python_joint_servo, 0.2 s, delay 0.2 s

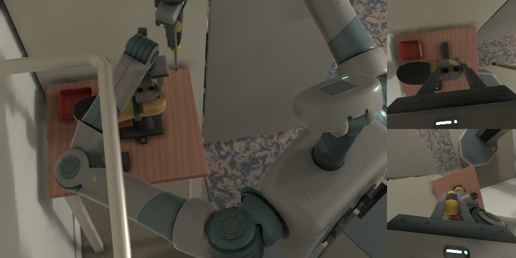R joints 107 21 -84 94 106 -101 -132, 585 -53 418, 1 -1 -100, -45 89 -1, 31. L joints 72 21 -67 101 -112 101 41, 625 34 211, 16 -10 -98, -52 -85 0, 70. Torso joints 711. Base. Camera -95 530 1586, 34 -33 -88, -68 -73 1
right.servo_j([1.862, 0.363, -1.465, 1.637, 1.849, -1.761, -2.300])
right.gripper.move(0.031)
left.servo_j([1.250, 0.359, -1.172, 1.770, -1.957, 1.755, 0.724])
left.gripper.move(0.070)
torso.move(0.711)
base.move(0.000, 0.000, 0.000)

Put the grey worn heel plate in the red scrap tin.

right.gripper.move(0.000)
left.servo_j([1.314, 0.317, -1.159, 1.425, -2.000, 1.704, 0.672])
left.gripper.move(0.060)
